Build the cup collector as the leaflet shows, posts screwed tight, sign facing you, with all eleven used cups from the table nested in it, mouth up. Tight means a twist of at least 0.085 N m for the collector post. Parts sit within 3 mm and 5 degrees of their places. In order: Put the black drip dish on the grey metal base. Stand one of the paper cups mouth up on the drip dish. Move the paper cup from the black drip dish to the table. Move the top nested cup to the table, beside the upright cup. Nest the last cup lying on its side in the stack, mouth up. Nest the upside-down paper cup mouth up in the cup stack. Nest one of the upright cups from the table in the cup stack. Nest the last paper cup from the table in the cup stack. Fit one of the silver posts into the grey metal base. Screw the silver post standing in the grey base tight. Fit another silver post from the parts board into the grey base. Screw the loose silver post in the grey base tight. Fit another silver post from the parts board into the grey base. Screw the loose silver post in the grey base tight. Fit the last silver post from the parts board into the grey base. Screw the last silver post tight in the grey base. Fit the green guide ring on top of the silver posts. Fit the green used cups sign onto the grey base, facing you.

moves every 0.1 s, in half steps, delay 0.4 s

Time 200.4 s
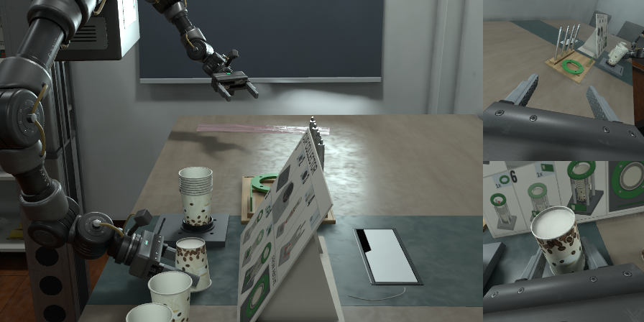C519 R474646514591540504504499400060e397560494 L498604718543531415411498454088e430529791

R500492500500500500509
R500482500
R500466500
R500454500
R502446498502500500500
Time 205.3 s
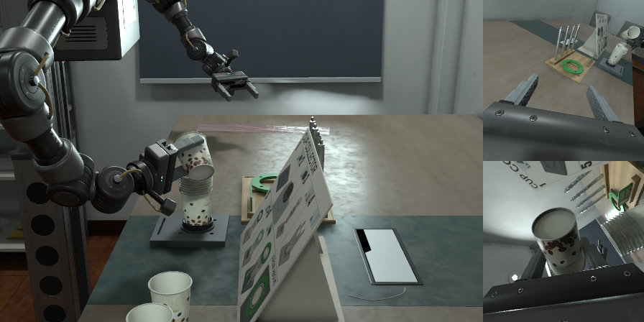C519 R473595555570487570475588541061e403545485 L498604718543531415411498454088e430529791

R498496522527482520500
R498496522527480520500
R498498522527480520500
R498498522527480520500
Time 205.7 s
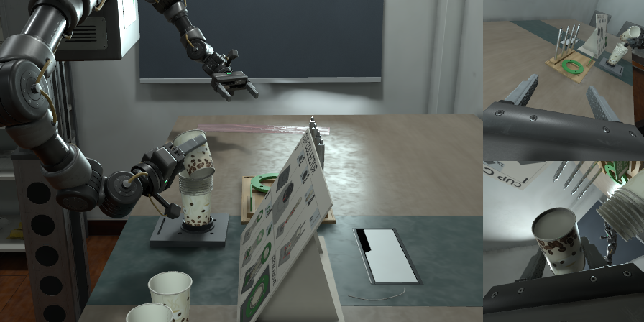C519 R473595559563480575459573554061e403549487 L498604718543531415411498454088e430529791

R496498520524478521500e513518509
R498498520524478521500e515516507
R498498520522478521500
R498498522522478521500
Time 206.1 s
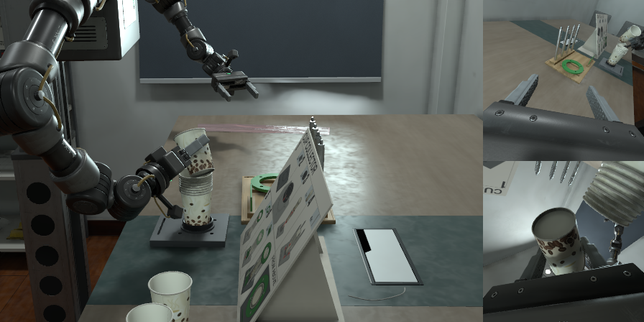C519 R472594564556474579442555559061e403553489 L498604718543531415411498454088e430529791

R498496522522478523500
R498498520522478523500
R496498520522476523500
R498498518520478522500
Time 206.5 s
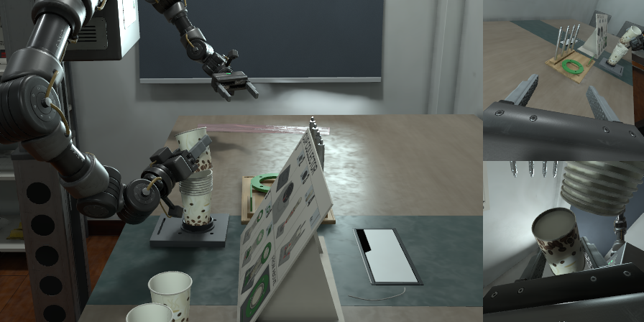C519 R472594567548469582428538557061e405555490 L498605718543531415411498454088e430529791

R498498518518480520500
R497498516515482517500
R498498512512486513500
R499498506507490507500
